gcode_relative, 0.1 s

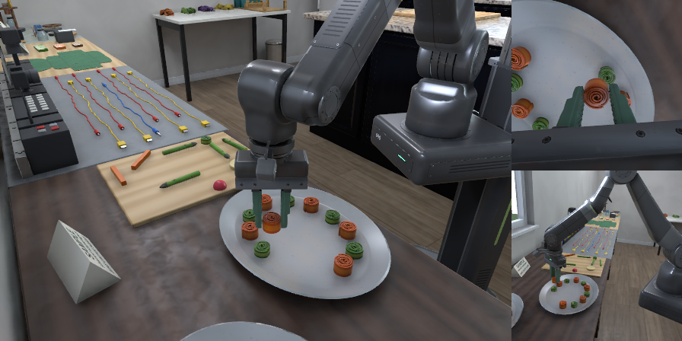R 537 294 84, 0 0 -100, 98 -17 0, 31. Camera 631 793 461, -12 -87 -49, -99 15 -2

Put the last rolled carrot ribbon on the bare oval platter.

G91 G1 X-4.0 Y10.3 Z-11.6 A0.0 B0.0 C0.0 S28.9
